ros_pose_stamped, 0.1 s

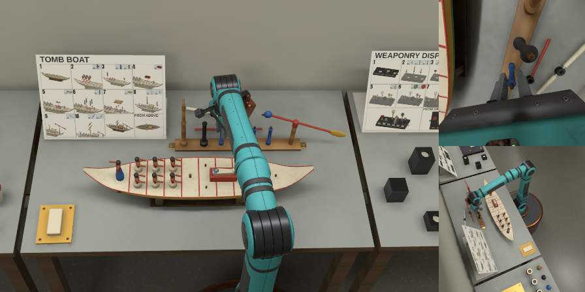R 608 -23 79, 0 0 -100, 94 33 0, 21. Camera -588 331 1696, 57 -17 -81, -22 -97 5
pose: {position: {x: 0.6077, y: -0.0228, z: 0.0789}, orientation: {x: 0.577, y: 0.817, z: 0.001, w: 0.002}}
gripper: {position: 0.0214}

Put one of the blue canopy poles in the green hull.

pose: {position: {x: 0.6078, y: -0.0231, z: 0.0786}, orientation: {x: 0.577, y: 0.817, z: 0.000, w: 0.001}}
gripper: {position: 0.0000}
